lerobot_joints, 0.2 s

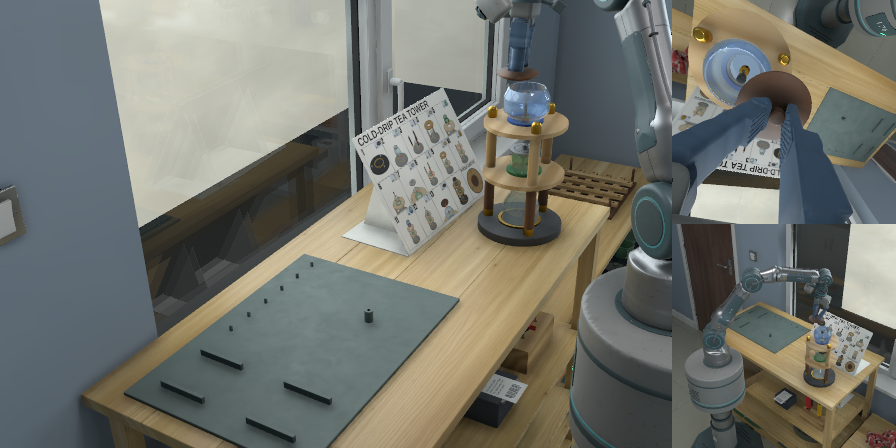R joints 42 29 67 7 91 -50, 484 -364 422, -1 17 -99, -13 98 17, 16. Torso joints 205. Base. Camera -195 1255 946, 52 -72 -46, -82 -57 -4
{"j1.pos": 41.7, "j2.pos": 28.9, "j3.pos": 67.0, "j4.pos": 6.9, "j5.pos": 91.1, "j6.pos": -49.8, "grip.pos": 18, "t1.pos": 205.0, "forward.pos": 0.0, "left.pos": 0.0, "turn_left.pos": 0.0}

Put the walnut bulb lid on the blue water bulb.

{"j1.pos": 44.6, "j2.pos": 33.4, "j3.pos": 57.9, "j4.pos": 6.3, "j5.pos": 95.7, "j6.pos": -52.1, "grip.pos": 11, "t1.pos": 205.0, "forward.pos": 0.1, "left.pos": 0.0, "turn_left.pos": 0.0}
